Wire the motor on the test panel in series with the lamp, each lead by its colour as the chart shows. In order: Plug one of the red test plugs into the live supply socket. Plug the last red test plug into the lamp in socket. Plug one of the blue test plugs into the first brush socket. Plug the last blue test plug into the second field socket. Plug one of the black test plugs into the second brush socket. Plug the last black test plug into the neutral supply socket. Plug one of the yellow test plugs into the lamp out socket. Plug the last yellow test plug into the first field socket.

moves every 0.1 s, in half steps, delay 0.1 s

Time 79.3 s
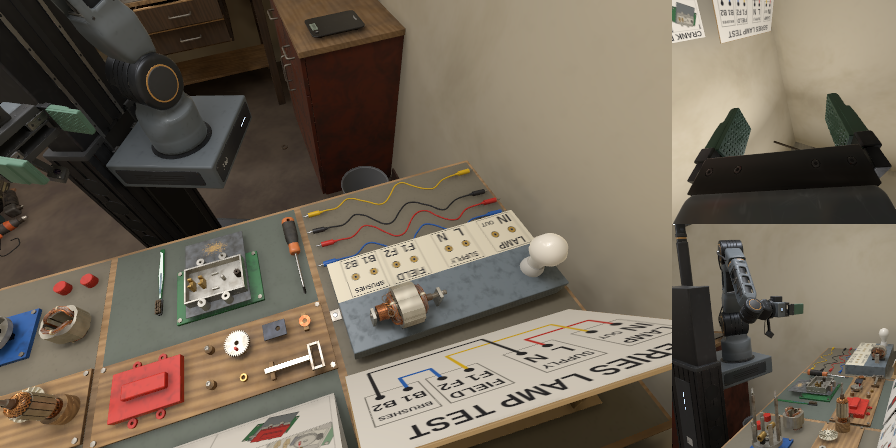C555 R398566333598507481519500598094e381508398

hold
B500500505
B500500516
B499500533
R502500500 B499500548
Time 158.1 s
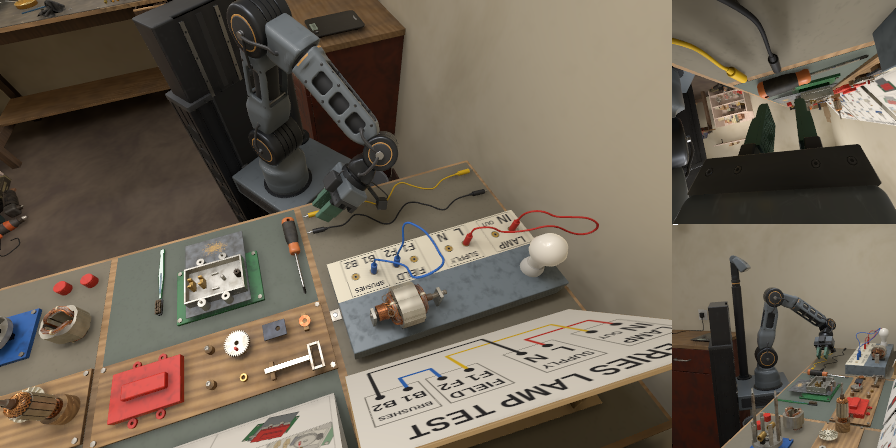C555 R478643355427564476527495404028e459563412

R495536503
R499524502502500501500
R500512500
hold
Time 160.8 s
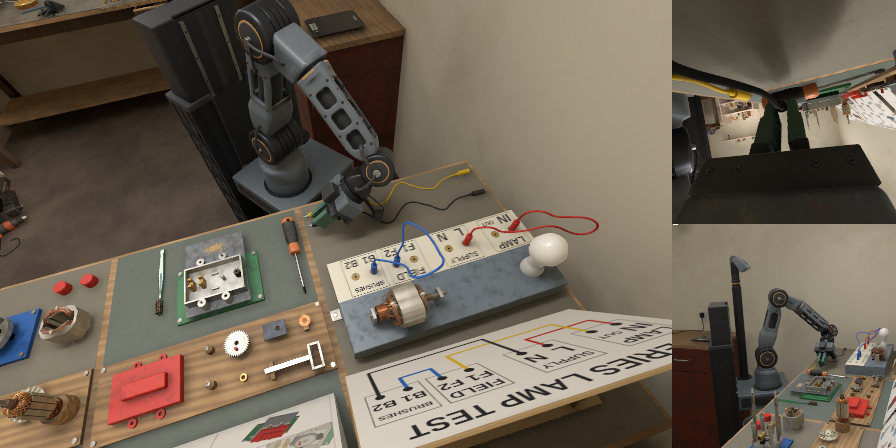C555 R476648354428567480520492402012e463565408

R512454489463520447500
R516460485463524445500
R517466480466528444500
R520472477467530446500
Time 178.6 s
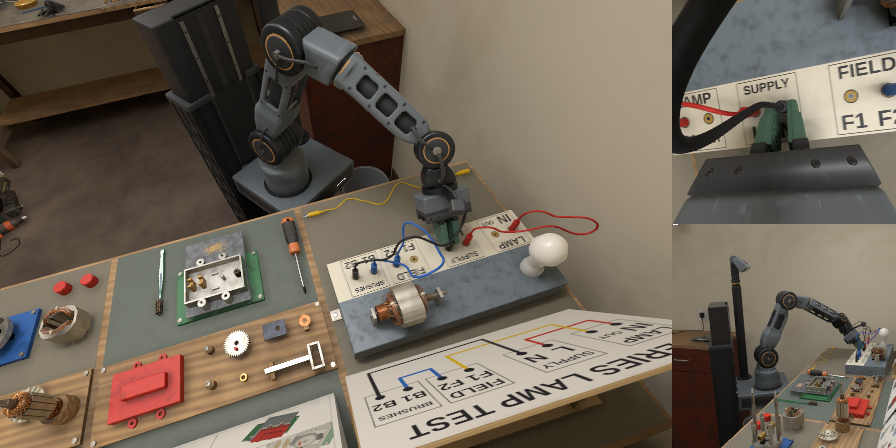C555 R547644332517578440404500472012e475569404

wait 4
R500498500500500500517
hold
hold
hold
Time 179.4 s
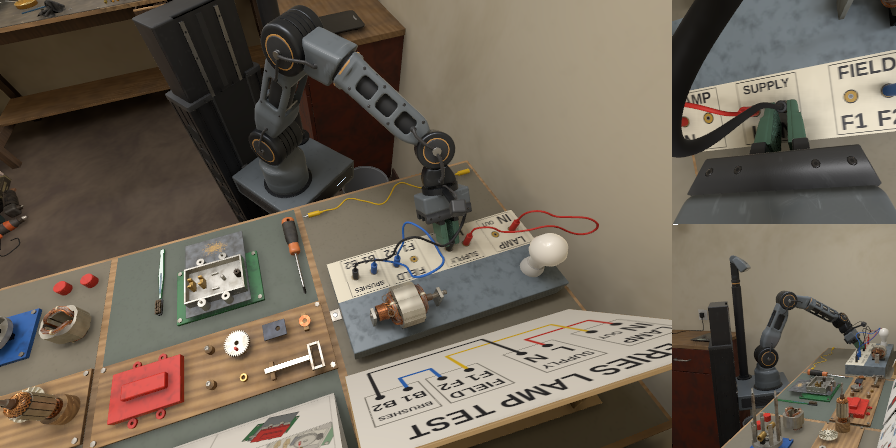C555 R547644332517579441404500472012e475569404

hold
hold
hold
hold
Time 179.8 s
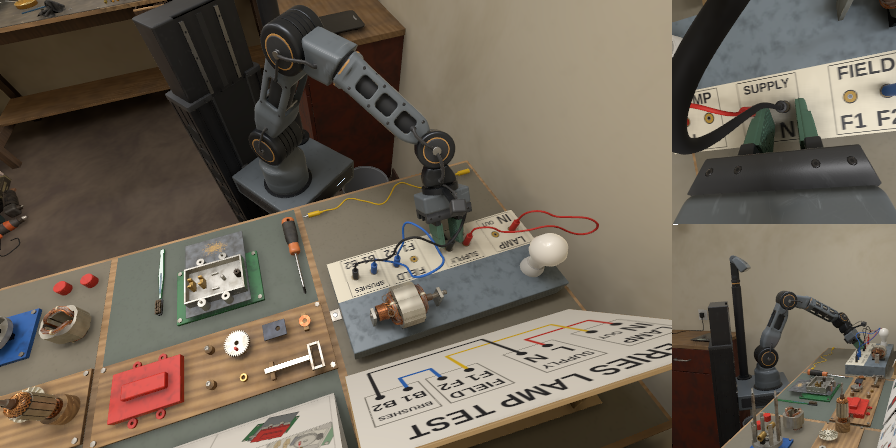C555 R547644332517579441404500472029e475569404

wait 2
R497484510
R495468525501502498500
R499454544506504490500
R506450558514508480500
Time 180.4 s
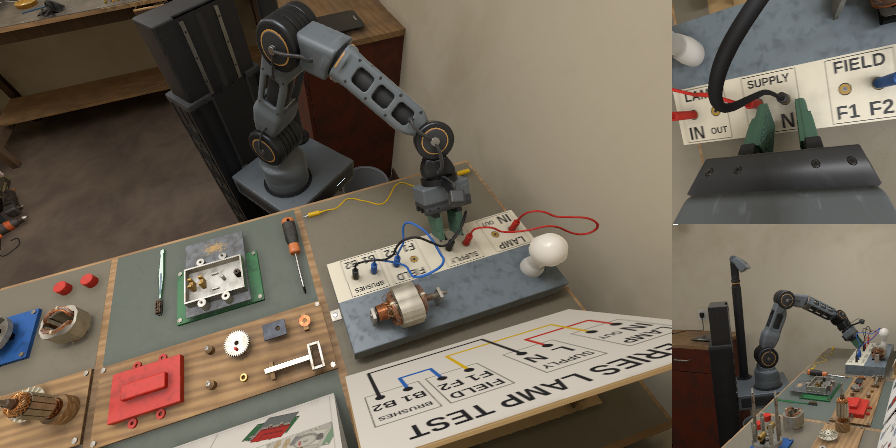C555 R546640335517579441404502473029e473568405

R514450567527514468500
R520460572539520460500
R524472573546522458500
R527480570549524458500
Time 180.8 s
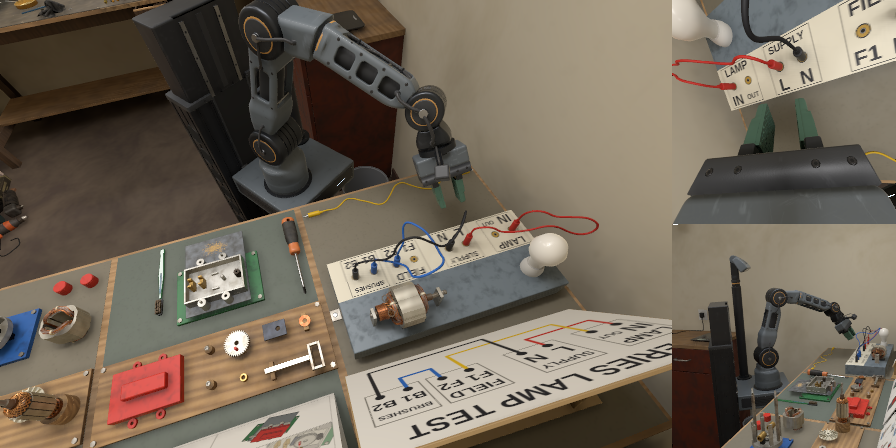C555 R550630350532584456405530489029e464564412

R528486566552526461500
R529492564555526463500
R530498563557526467500
R530504560557526470500
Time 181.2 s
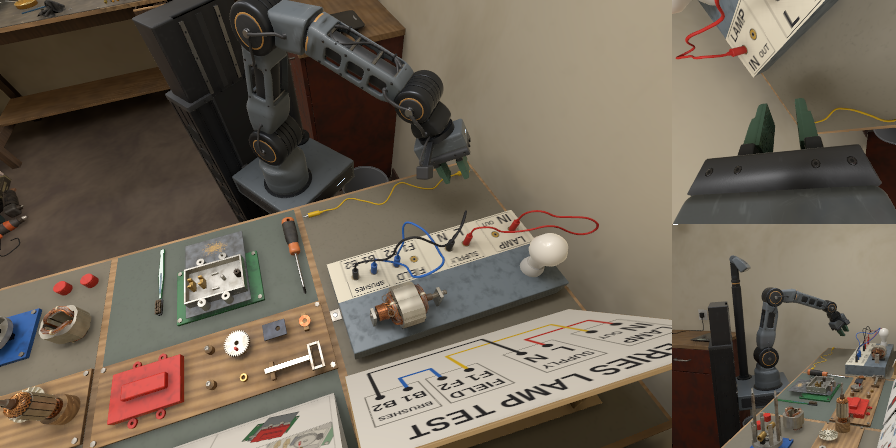C555 R555628363548585478417552518029e460563414

R531508559557528473500
R530512557561528476500
R530518554559530480500
R529524552560530483500
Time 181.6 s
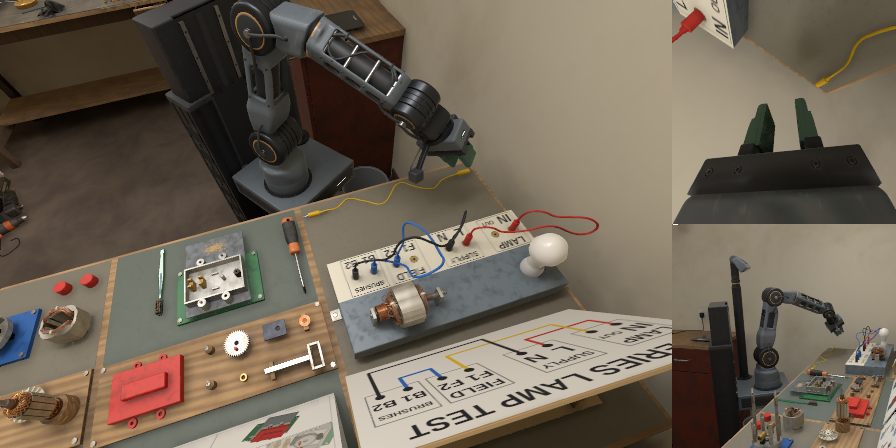C555 R563629378565576504439550562029e460563414

R529532552561530487500
R528538548560532491500
R524548542555532497500
R521554537547528501500
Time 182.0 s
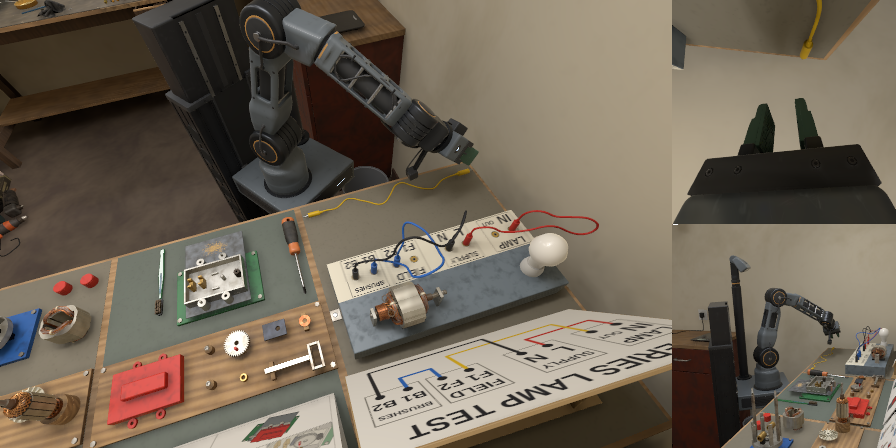C555 R569637389574565518461520590029e464564413

R515558526531518503500
R508556515516510503500
R505542507
R502524501501500498500
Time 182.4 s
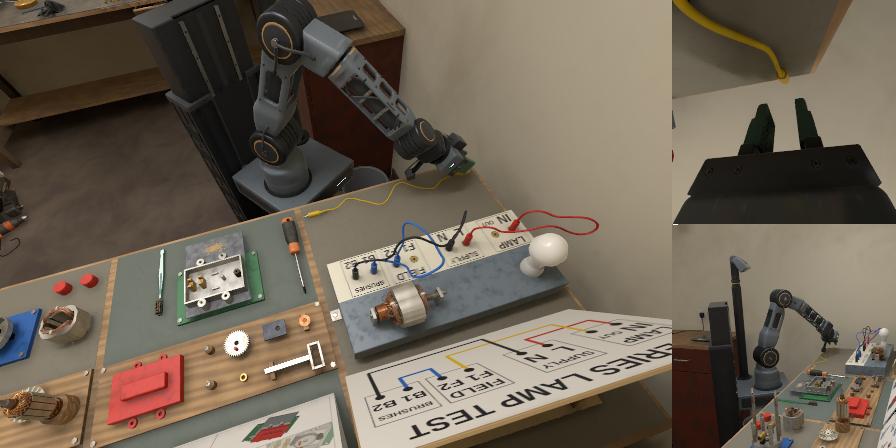C555 R572649394575562522472500596029e472567411

R500510500
hold
hold
R506508505
R511516509
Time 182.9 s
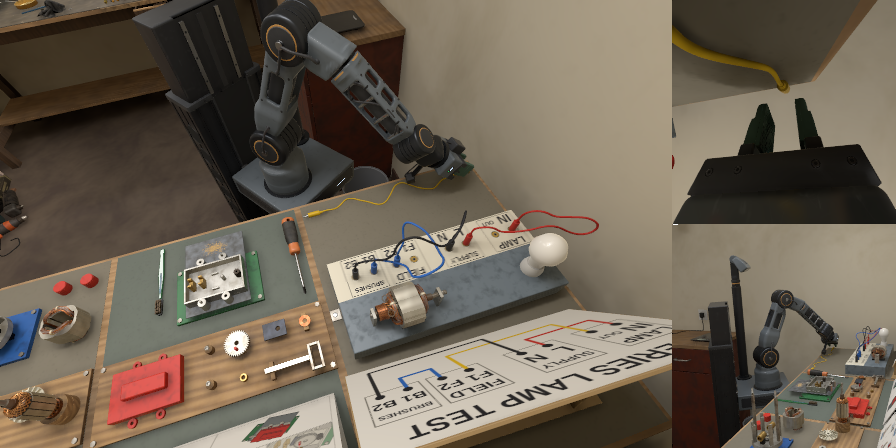C555 R572651394576561522472500596029e474568410

R509522508500498503500
R503522503
R500518500500500500500
R500512500
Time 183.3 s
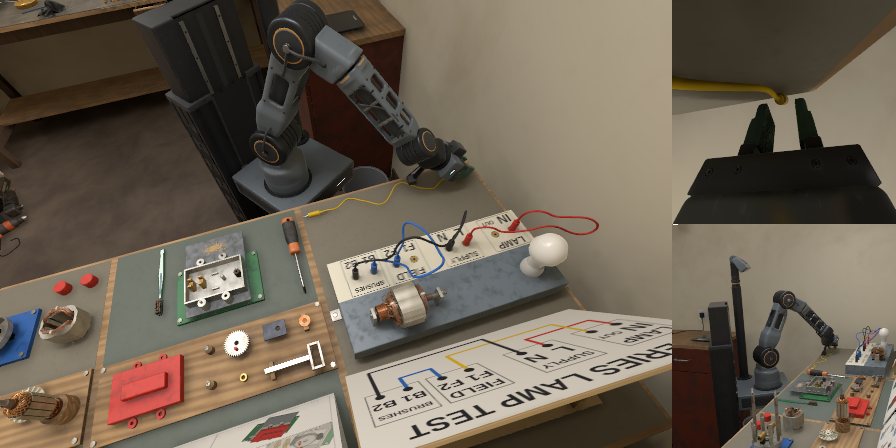C555 R574655395575562523471500596029e477569409

R500506500
hold
hold
R500502500500500500472
hold
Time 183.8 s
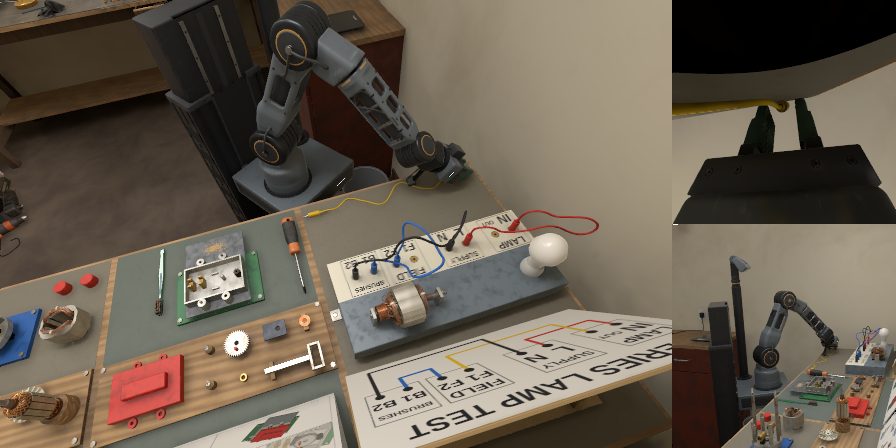C555 R574656395575562522471500596029e478569409

hold
hold
hold
hold
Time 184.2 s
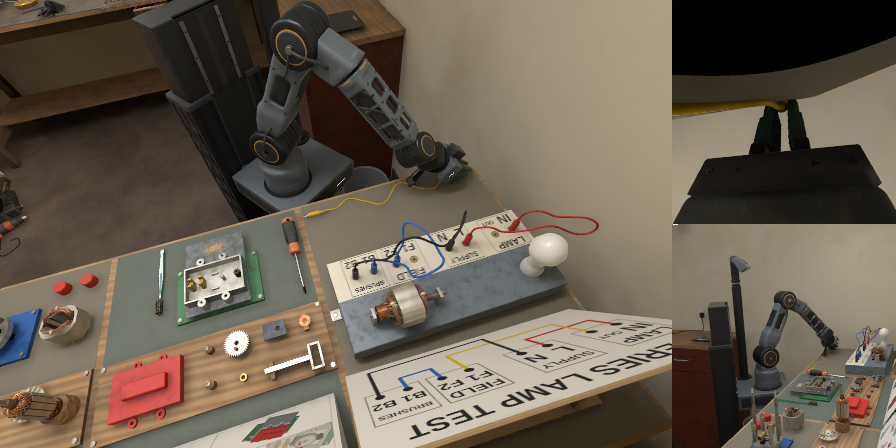C555 R574656395576562522471500596012e478569409

hold
hold
R499484502
R497464503500498500500
R498446499489490498500
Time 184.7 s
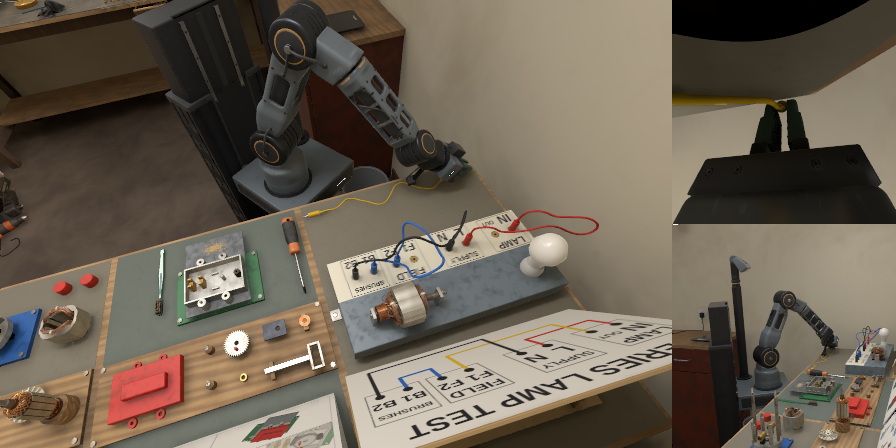C555 R574654395575562523471500596011e477569409

R498438490475478495500
R497438482464466496500
R495448475456460499500
R498460469449460504500
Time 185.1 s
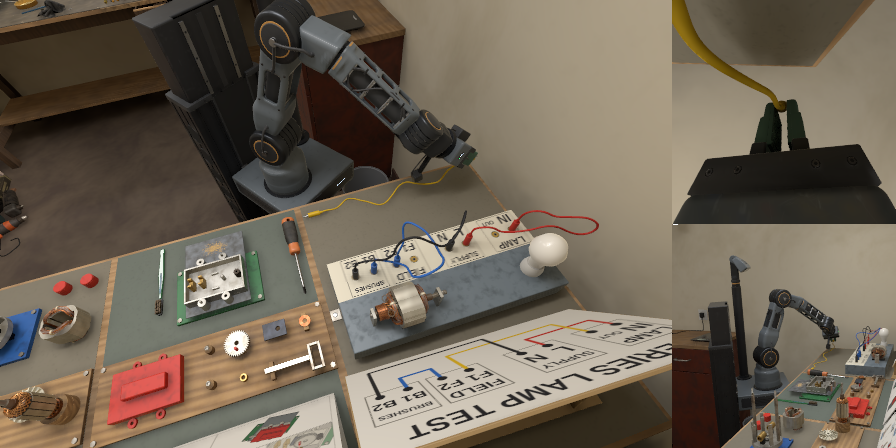C555 R573643393573564524457516589011e471566411

R497468463447460507500
R497476461447460513500
R495482459447462515500
R497486458446466517500
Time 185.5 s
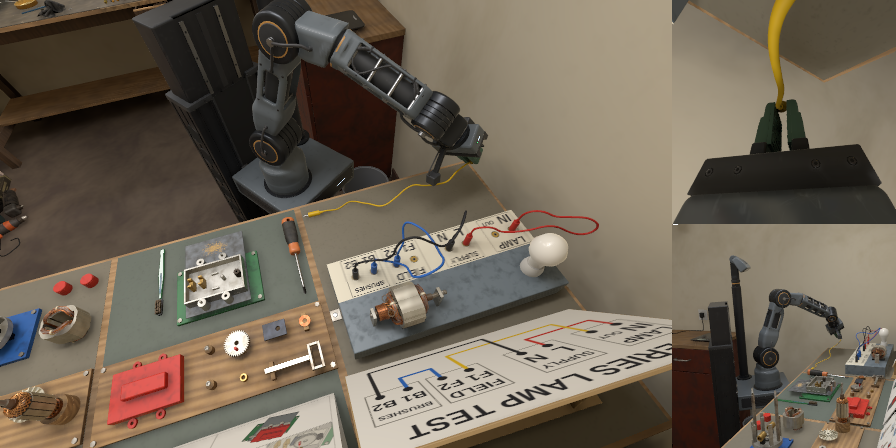C555 R572635384561578516429544555011e470566410

R498488453443468520500
R498492451444470523500
R497494448445472524500
R497494445445474527500
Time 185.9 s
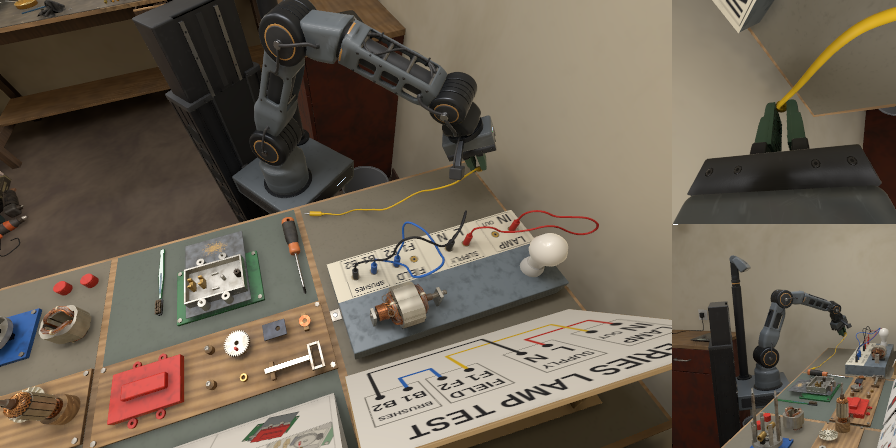C555 R571633375548588498414547521011e473567410

R499498443446476530500
R500500439444478531500
R501502435444480531500
R503506429447484531500
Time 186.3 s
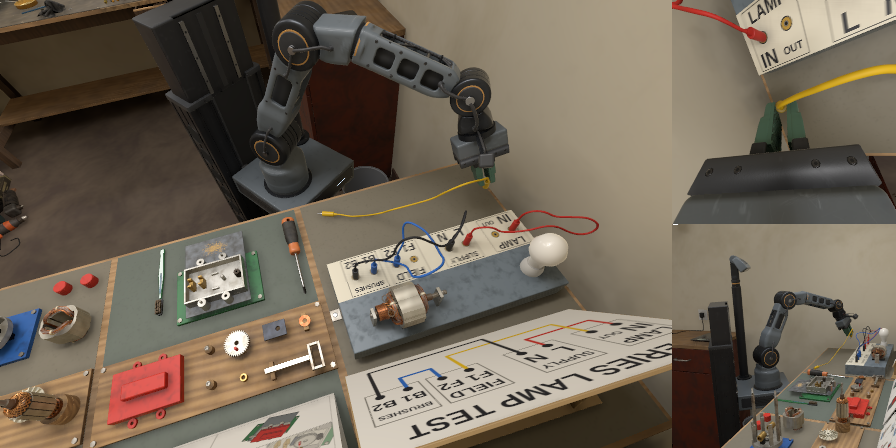C555 R571632361529589465404525485011e479570409

R504508425451486529500
R506514426466492521500
R509518434484498510500
R509518450
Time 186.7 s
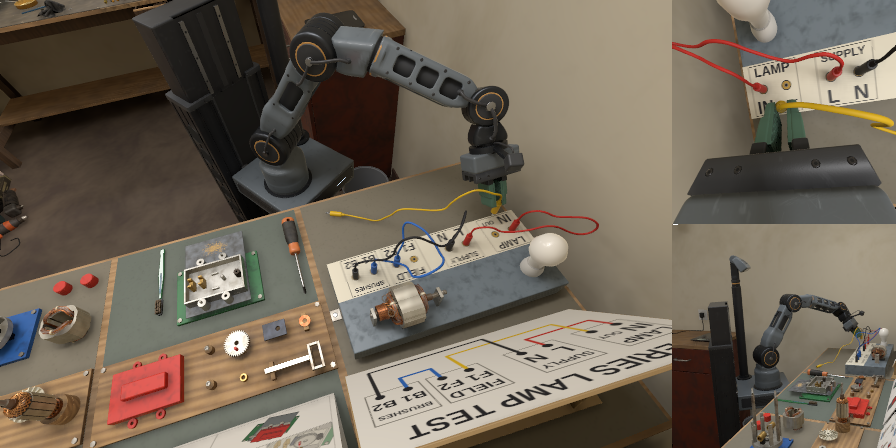C555 R572634345517579442404501473011e487574406

R507514467
R503506484
hold
hold
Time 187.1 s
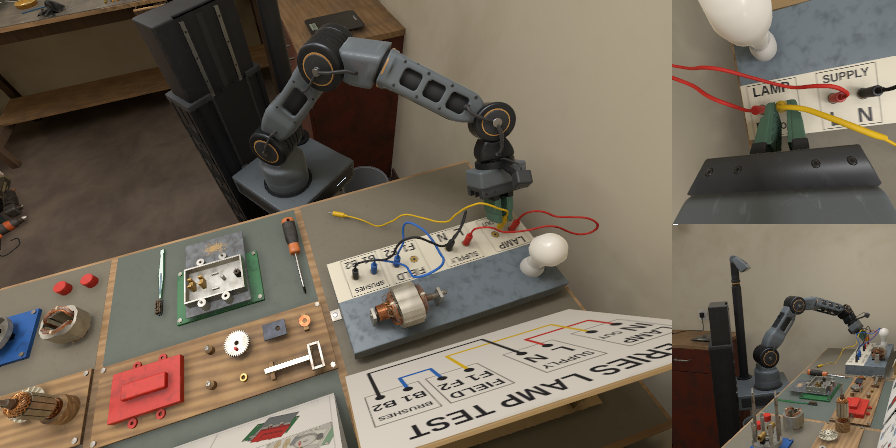C555 R573636339517579441404500473011e490578403

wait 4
R500508500
R500516500
R500518500
R500514500
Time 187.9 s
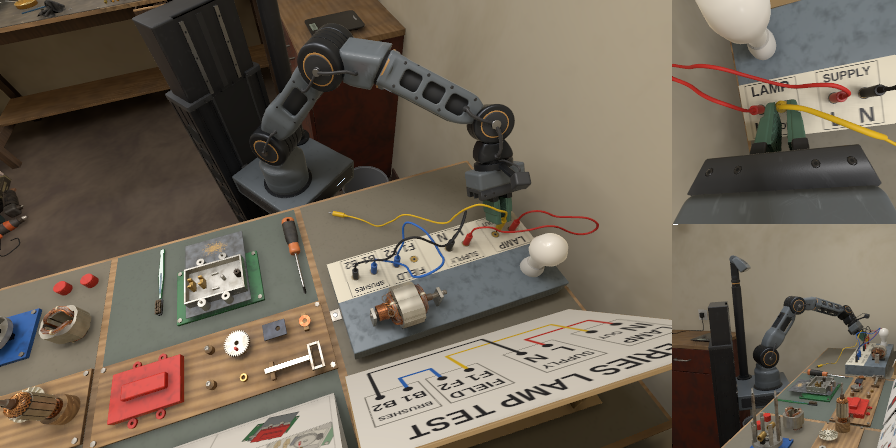C555 R573638339517579441404500473011e490578402

R500510500
R500508500
R500506500
hold
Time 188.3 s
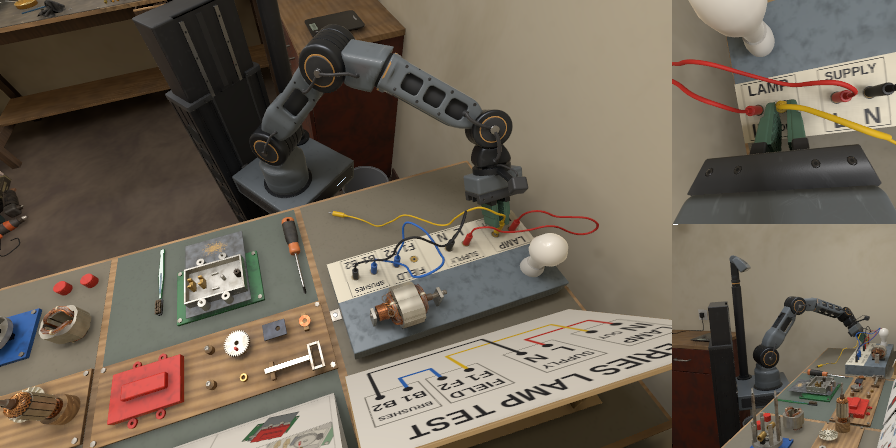C555 R573640339517579441404500473011e491578402

hold
hold
R500506500
R500512500
R500516500
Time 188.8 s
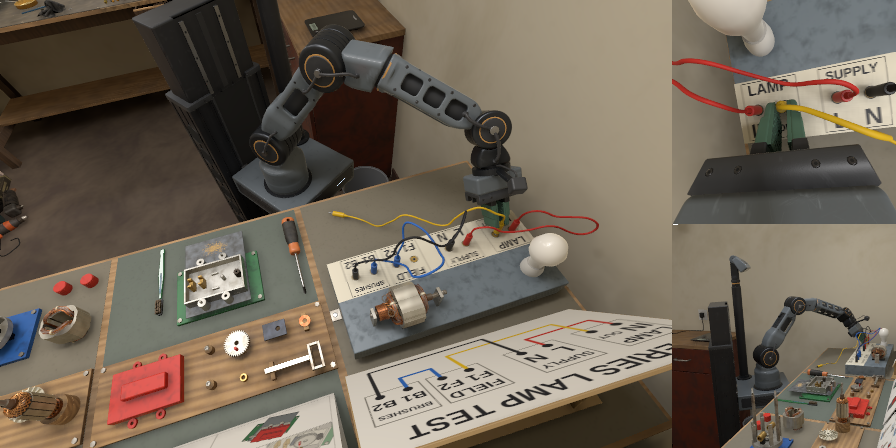C555 R573641339517579441404500473011e491578402

R500518500
R498518499
R498522499
R500526500
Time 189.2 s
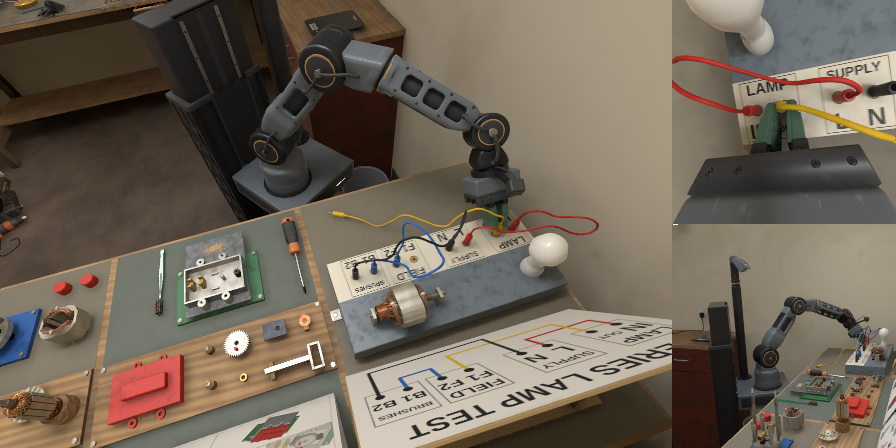C555 R573642339518578440404501473011e491578402

R500528500
R498532499505500504500
R498536499
R501498498502500501500
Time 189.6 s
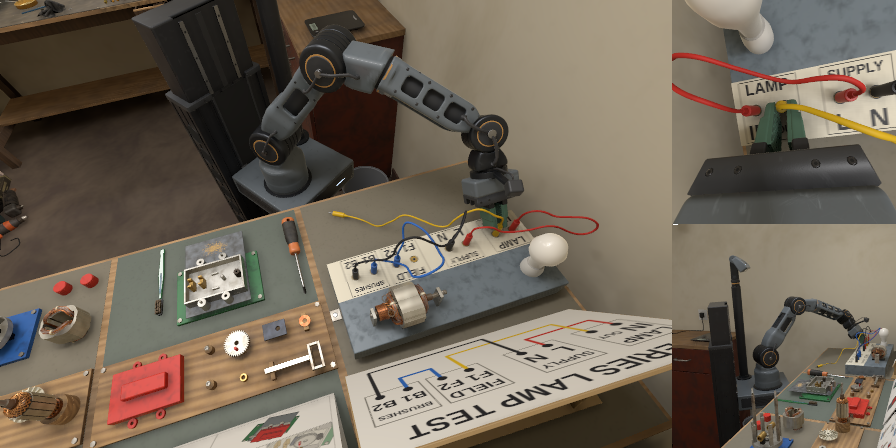C555 R574644339518577439404501472012e491579402

R500492500
hold
hold
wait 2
R500498500500500500500
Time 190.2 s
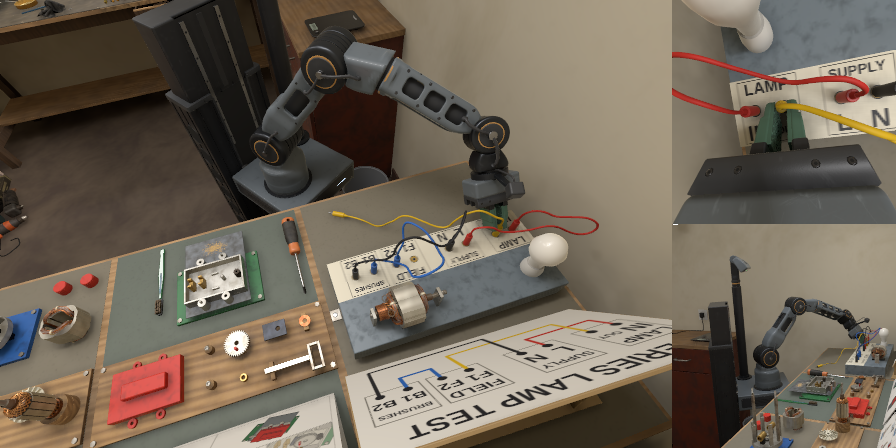C555 R574644339517578440404500472011e492579402

hold
hold
hold
R500500500500500500500
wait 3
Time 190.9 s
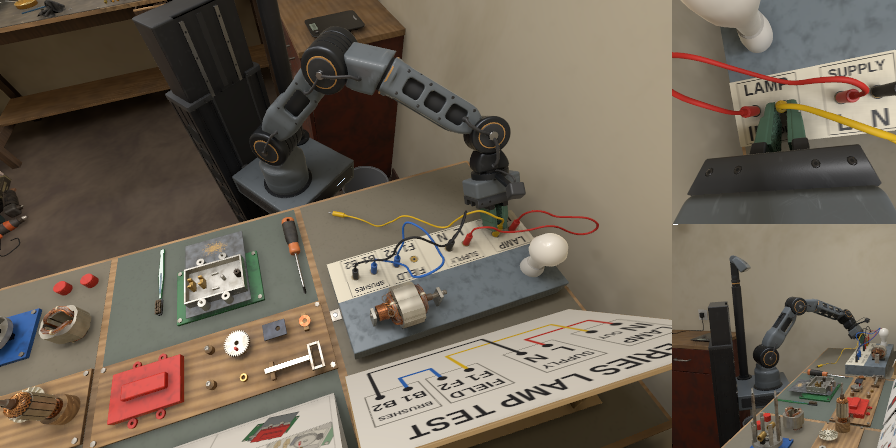C555 R574644339517579441404500473011e492579402

hold
hold
hold
hold
R500500500500500500517
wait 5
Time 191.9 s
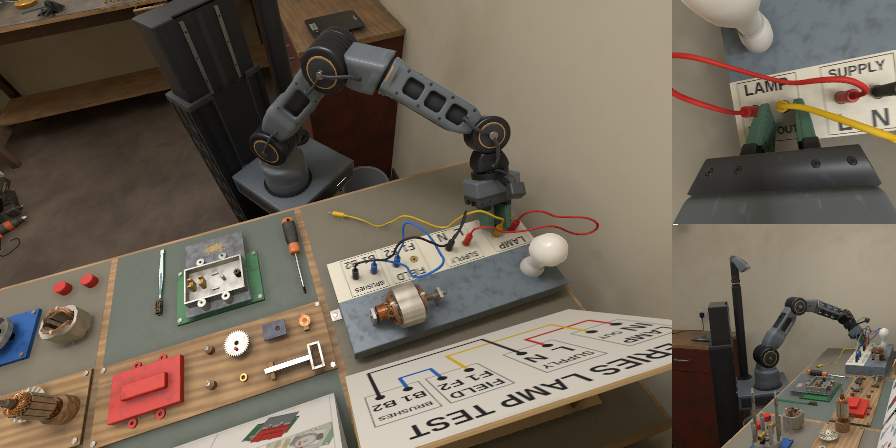C555 R574644339517579441404500473026e492579402

hold
hold
R494482510
R485462521
R468446531499494507500
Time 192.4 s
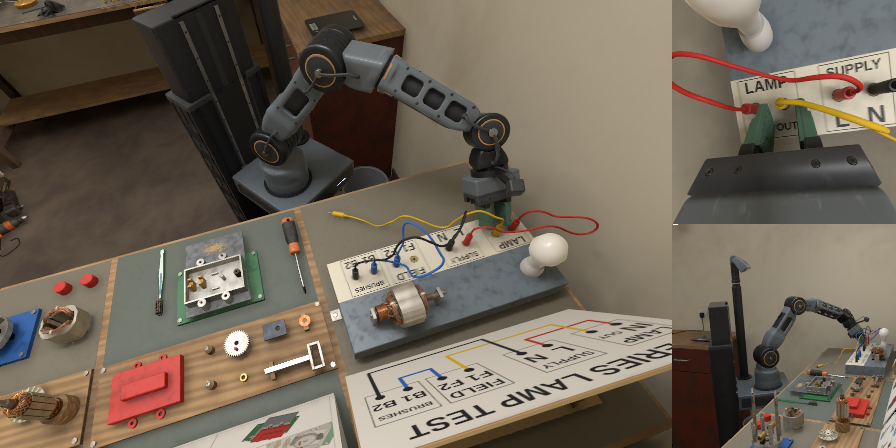C555 R573641340517579441404500473028e491578402

R450442536498488517500
R429444539500480531500
R411452537502474544500
R402466532504470551500
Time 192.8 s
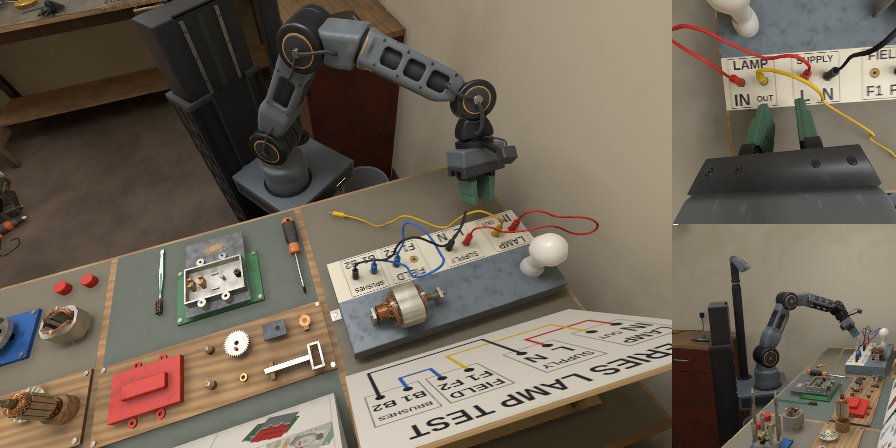C555 R560629348510581442409484462028e481571408

R400476528508470555500
R400486522511470557500
R401492518517472557500
R399498516523474556500
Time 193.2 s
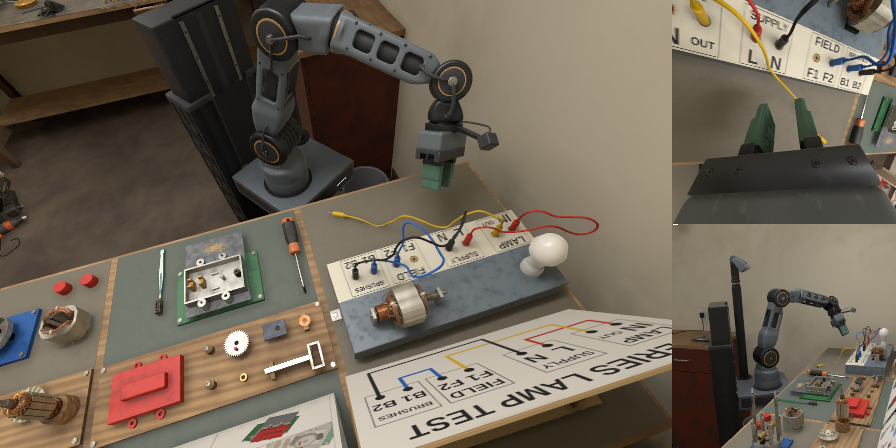C555 R539625354489585448433455441028e469566412

R402504516526474556500
R406510514530476554500
R407514513535478554500
R411518511541480551500
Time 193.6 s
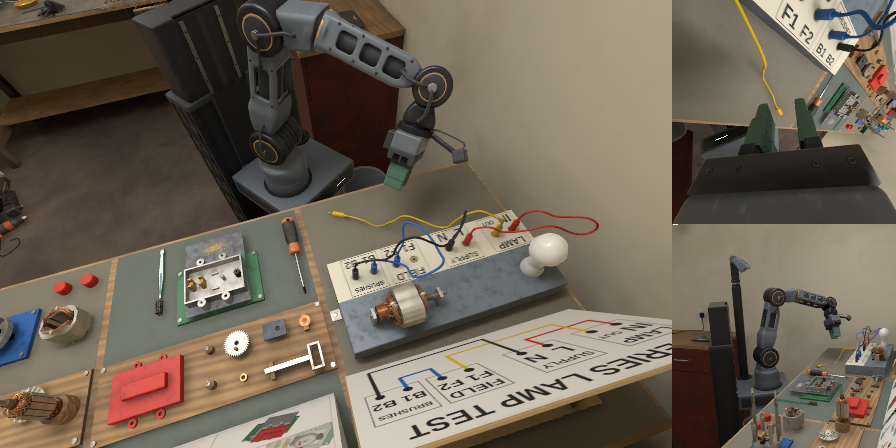C555 R520625358466585459461448424028e463564414

R416522512545484549500
R421530512548488549500
R427536511550490546500
R437538509551492541500
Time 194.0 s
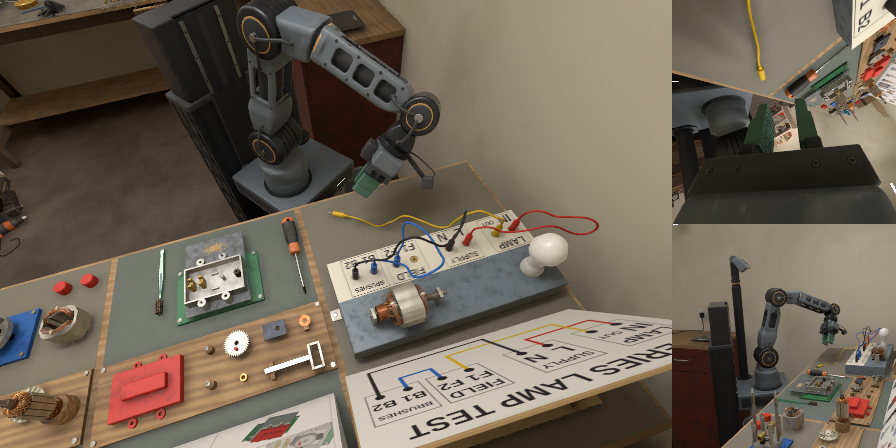C555 R500631361437576484490472405028e464564412

R448542508545496536500
R464546506532498525500
R476546503515500513500
R489536501506500505500
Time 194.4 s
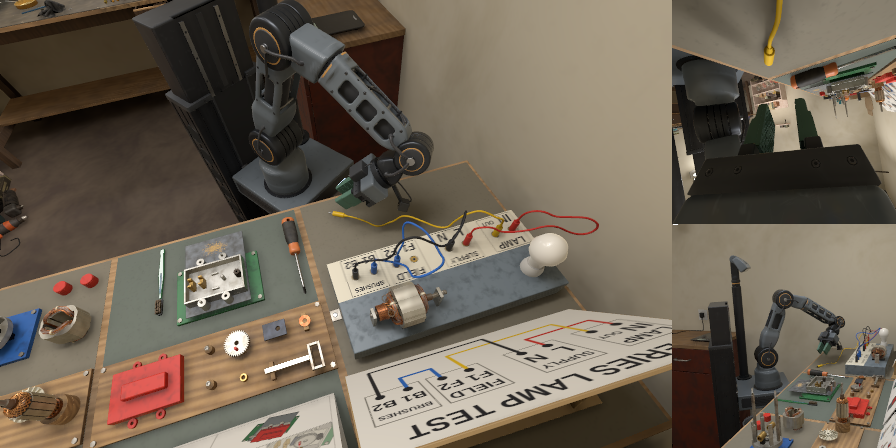C555 R490640363422562502496499400028e470567405

R496524499
R498512499
hold
hold
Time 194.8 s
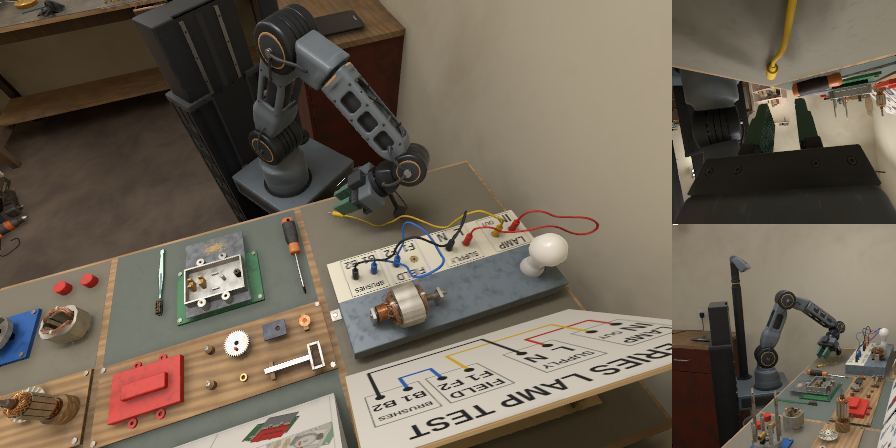C555 R489645363421561503496501400028e472568403

R497504503498514499500
R495510509498526499500
R493520508500532500500
R496528507500534500500
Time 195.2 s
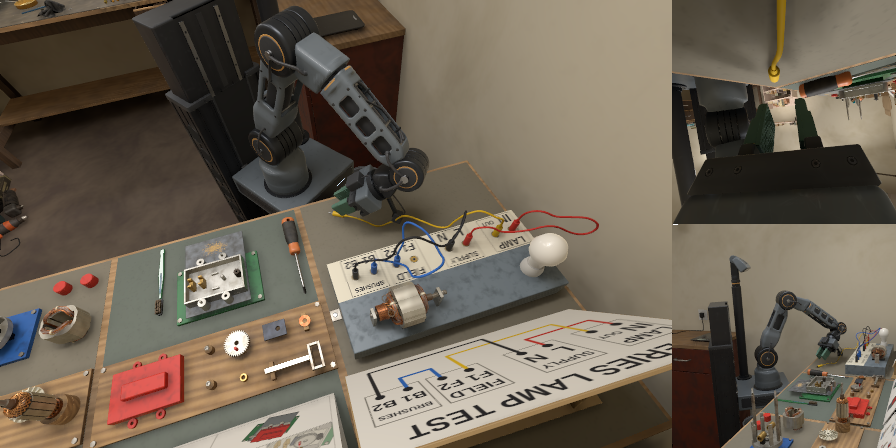C555 R489646364422562513484500401028e472569402

R496528505500528500500
R497524503500518500500
R500524503
R500524500501502498500
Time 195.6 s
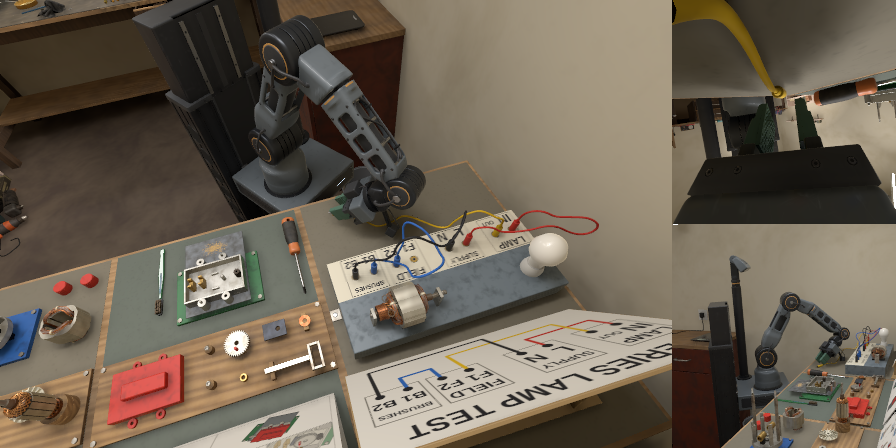C555 R488652365426562526466500406028e474571397

R500518500
R500512500
hold
hold
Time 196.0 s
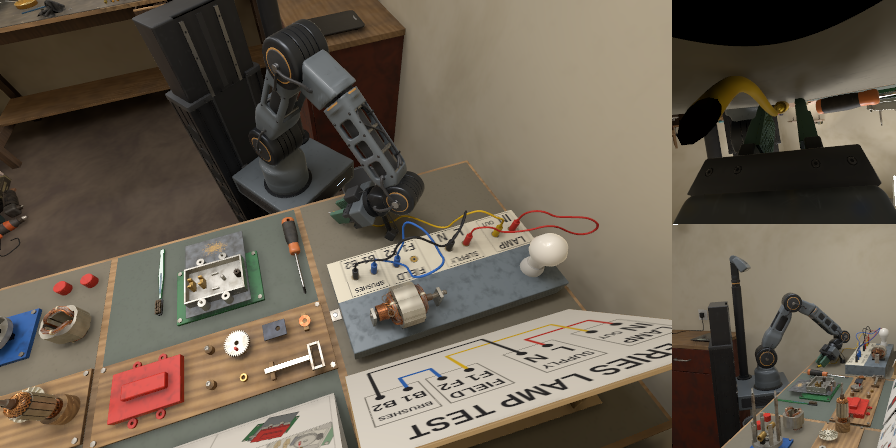C555 R488656365426562527466500406028e476572396

hold
R500502500
R500508500
R500500500
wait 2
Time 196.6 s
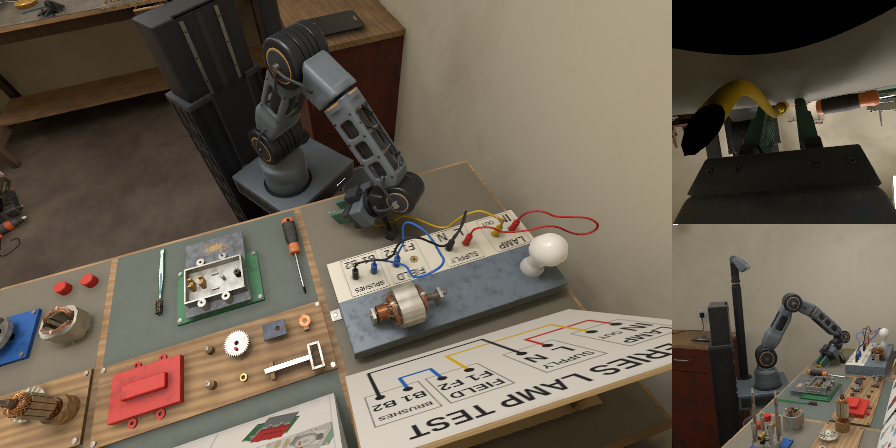C555 R488656365426562527466501406028e476572396

hold
hold
hold
R500500500500500500472
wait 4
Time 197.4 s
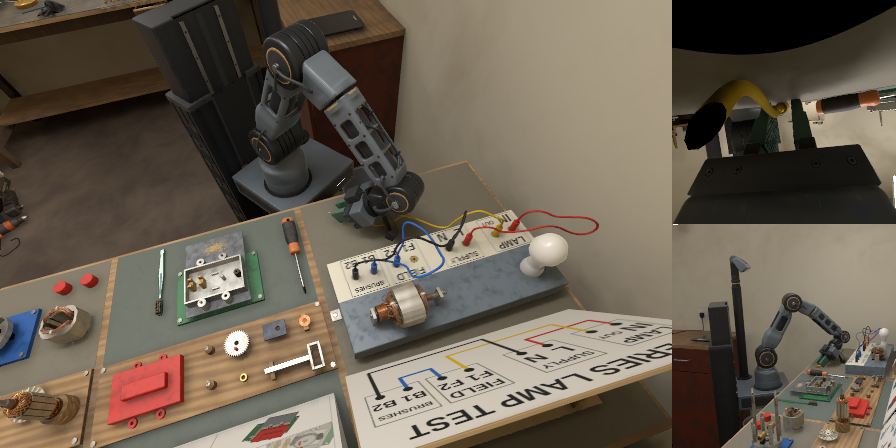C555 R488656365426562527466500406016e476572396

hold
hold
hold
R499482502
R500464503496500499500
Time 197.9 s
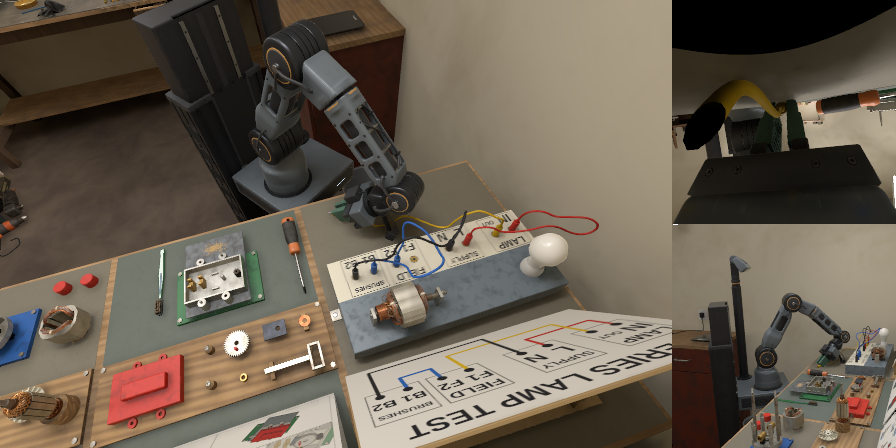C555 R488655365426562527466500406011e476572396

R506452502485500493500
R513450498472502484500
R518452492458504475500
R523456485449506467500
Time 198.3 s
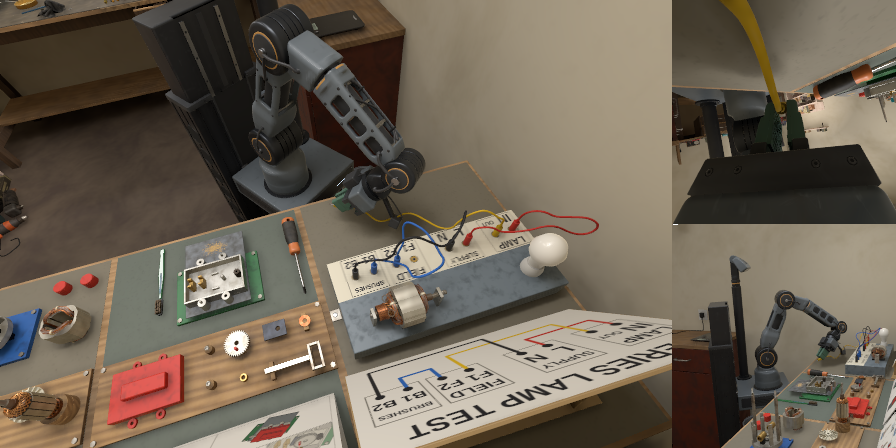C555 R490645365432572517465489407011e470568402

R527462481446508464500
R531468479448510463500
R535472475450514460500
R538474472451516458500
